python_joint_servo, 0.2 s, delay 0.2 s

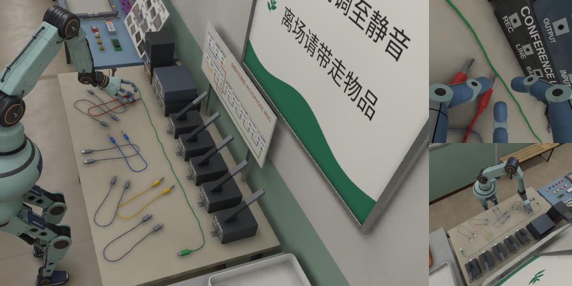R joints -41 44 113 53 -47 38, 509 300 47, 81 0 -58, 31 -85 42, 31, tips 0 -24 146, 20 12 146, -20 12 146. Torso joints 258. Base. Camera 128 -1348 1358, 34 64 -69, 93 -36 13
arm.servo_j([-0.709, 0.760, 1.970, 0.918, -0.816, 0.658])
arm.gripper.move(0.031)
arm.move_thumb(0.000, -0.024, 0.146)
arm.move_index(0.020, 0.012, 0.146)
arm.move_middle(-0.020, 0.012, 0.146)
torso.move(0.258)
base.move(0.000, 0.000, 0.000)

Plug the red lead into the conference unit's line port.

arm.servo_j([-0.632, 0.719, 2.146, 0.476, -0.846, 0.870])
arm.gripper.move(0.032)
arm.move_index(0.021, 0.012, 0.146)
arm.move_middle(-0.021, 0.012, 0.146)
